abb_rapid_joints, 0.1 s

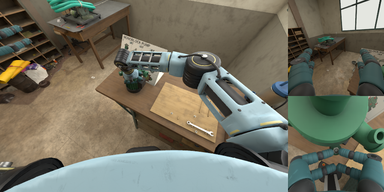R joints 86 -1 -99 64 -107 83 -23, 551 24 191, 26 -16 -95, 1 -99 17, 8, tips 19 -12 108, 19 13 110, -19 8 107, -19 -8 107. L joints -7 47 47 137 -128 60 -83, 477 426 527, 100 4 -7, 3 -99 -14, 112, tips 19 66 131, 19 -66 131, -19 -66 131, -19 66 131. Torso joints 769. Base. Camera 123 -3 675, 53 -4 -84, -8 -100 0
T_ROB_R: MoveAbsJ [86.3,-1.1,-99.4,64.3,-107.3,82.8,-23.3], vmax, fine, tool0;
T_ROB_R: g_MoveTo 8.5;
T_ROB_R: Set_thumb [18.6,-11.9,107.7];
T_ROB_R: Set_index [18.6,12.7,110.4];
T_ROB_R: Set_middle [-18.6,8.0,107.2];
T_ROB_R: Set_ring [-18.6,-7.5,106.7];
T_ROB_L: MoveAbsJ [-7.5,47.4,47.1,137.2,-127.8,59.6,-83.0], vmax, fine, tool0;
T_ROB_L: g_MoveTo 111.7;
T_ROB_L: Set_thumb [18.6,66.1,131.0];
T_ROB_L: Set_index [18.6,-66.1,131.0];
T_ROB_L: Set_middle [-18.6,-66.1,131.0];
T_ROB_L: Set_ring [-18.6,66.1,131.0];
Set_torso [769.0];
Set_base [0.0,0.0,0.0];

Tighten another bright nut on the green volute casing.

T_ROB_R: MoveAbsJ [88.0,0.4,-101.2,65.6,-105.0,81.7,-55.4], vmax, fine, tool0;
T_ROB_R: g_MoveTo 5.9;
T_ROB_R: Set_thumb [18.6,-9.2,108.7];
T_ROB_R: Set_index [18.6,10.1,110.1];
T_ROB_R: Set_middle [-18.6,6.5,107.9];
T_ROB_R: Set_ring [-18.6,-6.0,107.9];
T_ROB_L: Set_index [18.6,-66.2,131.0];
T_ROB_L: Set_middle [-18.6,-66.2,131.0];
Set_base [0.0,-0.1,0.0];
